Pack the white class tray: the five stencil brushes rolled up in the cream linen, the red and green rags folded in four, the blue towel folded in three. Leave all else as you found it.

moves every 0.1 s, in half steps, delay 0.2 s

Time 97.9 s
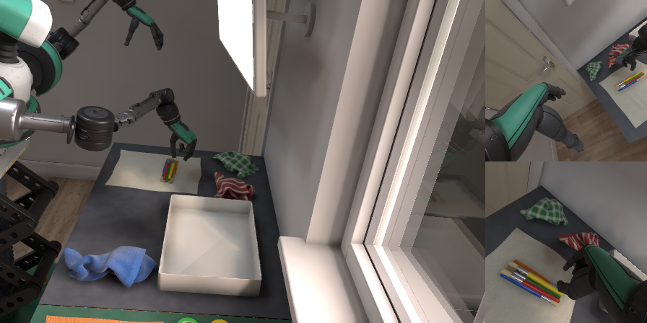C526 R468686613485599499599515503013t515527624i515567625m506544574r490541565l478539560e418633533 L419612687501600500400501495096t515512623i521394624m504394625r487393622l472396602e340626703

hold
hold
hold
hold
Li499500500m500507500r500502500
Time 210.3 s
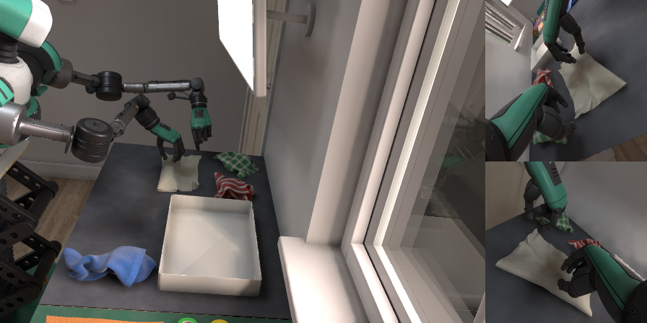C526 R457693623506600501599494508017t515532624i521563625m504565626r488564621l472561610e416642536 L480692657517599501492500600020t515478624i515429625m507457574r490460566l478461559e391653676

Rt500505500i500494500m500494500r500495500
Rt500505500i500494500m500494500r500495500
Rt500501500i500497500m500499500r500499500l500502500 Lt500501500i500499500
R500498496t500498500i500502500r500501500l500505500 L497498499501494502500t500502500i500498500
R499498489503500501500t500499500i500501500m500499500r500499500l500503500 L493496499499488503500t500501500i500499500
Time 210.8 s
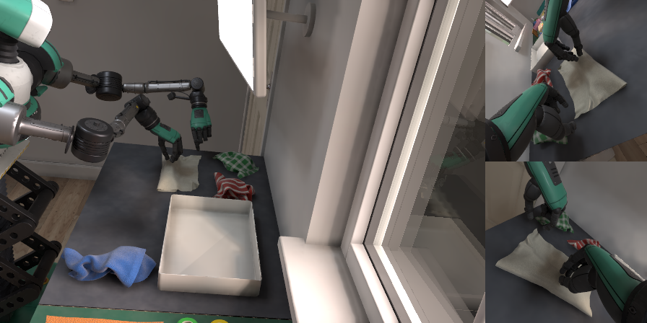C526 R457693623506600501599494508001t515539625i521554626m504555626r488556622l472554610e416642536 L480692657517599501492500600020t515478624i515429625m507457574r490460566l478461559e391653676

R501496484t500496500i500505500m500503500r500503500l500505500 L490496498500482504500t500502500i500498500
R501496482503500501500t500499500i500501500m500500499r500501500l501501500 L489496496498480505500t500501500i500499500
R502496479504500500500t500495500i500505500m500505500r500505500l501505500 L489496496498478505500t500503500i500497500
R502496479t500499500i500501500m500501500r500501500l500501500 L488494499498476505500t500501500i500499500
R503494479503500501500t500495500i500506500m500506500r500505500l500505500 L488494497499474507500t500504500i500497500
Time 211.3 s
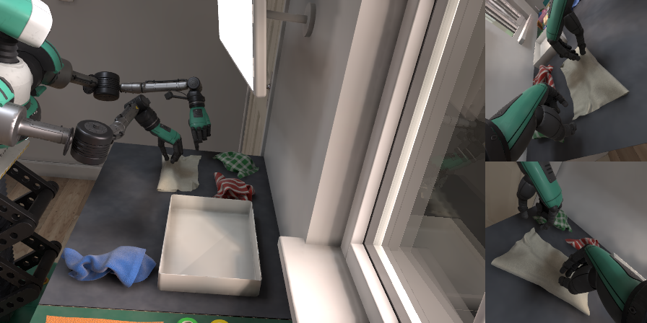C526 R457692620505600502600494508005t515537625i521557626m504557625r488558622l472559610e416643532 L478691657513599503480500598023t515480624i515426625m507457574r490460566l478461559e388654678

R503494477503500503500t500500499i500501500m500501500r500501500l500500499 L488494497499474507500t500501500i500499500
R503496477505500502500t500495500i500505500m500505500r500505500l500505500 L486496498496474506500t500504500i500496500
R504496476505500502500t500499500i500500499m500501500r500501500l500501500 L486496498496472506500t500501500i500499500
R503496477t500494500i500506500m500506500r500506500l500506500 L485496496496472506500t500504500i500497500
R501498478503500501500t500499500i500501500m500501500r500501500l500501500 L486496498496472506500t500501500i500499500
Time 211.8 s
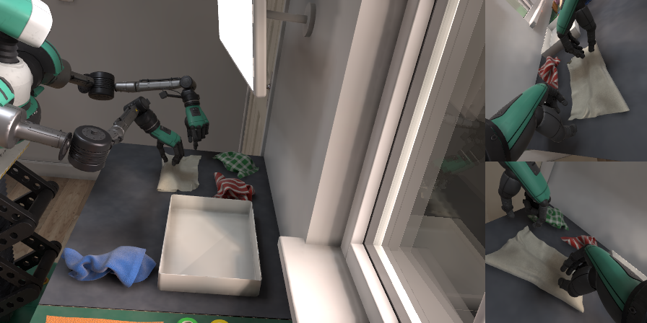C526 R458691615504600506600495508013t515533624i521561626m504561625r488562622l472563609e417644524 L474690656507600503457500590028t515483624i515423625m507457574r490460566l478461559e382656682

R502498479505500502500t500494500i500506500m500505500r500505500l500506500 L488496497496472506500t500504500i500496500
R502498479t500499500i500501500m500501500r500501500l500501500e501496473 L488498497496472506500t500501500i500499500
R502498481503500501500t500495500i500505500m500504500r500504500l500505500 L485500496494472507500t500503500i500497500
R502500481503500501500t500499500i500501500m500501500r500501500l500501500 L485500496494472505500t500501500i500499500
R501500482505500502500t500496500i500503500m500503500r500503500l500503500 L485500496495472504500t500503500i500497500
